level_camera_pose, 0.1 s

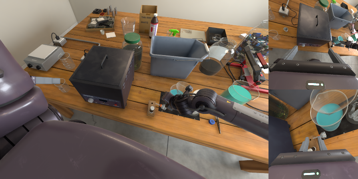R 190 570 324, -7 81 58, 81 39 -44, 31. L -324 311 258, 40 73 55, 92 -29 -28, 110. Base. Camera 728, 0 82 57, 100 0 0
R547642331493581558581539456031 L419578314540573555592471472110 B500500500

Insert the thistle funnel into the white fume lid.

R548645330491581558571546447034 L419578314540573555592472472110
